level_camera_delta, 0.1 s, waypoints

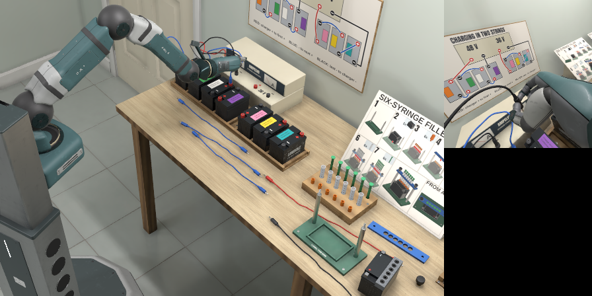R 68 1202 1753, 25 42 87, 97 -13 -21, 0, tips 17 36 105, 19 56 107, 6 45 63. Base. Camera 2226, 1 68 73, 100 -2 0

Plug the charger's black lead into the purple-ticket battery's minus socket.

R513584524516503508500t502516491i503484490m500500501 B500500499
